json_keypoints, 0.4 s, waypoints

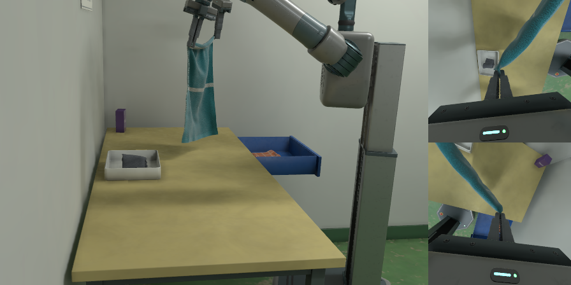R 613 -176 661, 14 -16 -98, 49 -85 21, 3. L 675 76 628, 22 14 -96, -84 -48 -26, 5. Base. Camera 227 2001 708, 17 -96 -24, -98 -18 4
{"right": {"points": [596.6, -156.7, 778.3, 607.6, -166.2, 658.6, 619.0, -185.9, 663.5]}, "left": {"points": [649.0, 59.3, 744.1, 665.0, 70.5, 625.0, 685.8, 82.5, 631.5]}, "base": [0.0, 0.0, 0.000]}

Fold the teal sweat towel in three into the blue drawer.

{"right": {"points": [595.4, -156.3, 779.0, 605.9, -165.0, 659.1, 618.6, -186.7, 664.5]}, "left": {"points": [647.8, 59.4, 744.7, 663.2, 70.2, 625.4, 685.7, 83.1, 632.6]}, "base": [-5.9, 29.9, -0.242]}
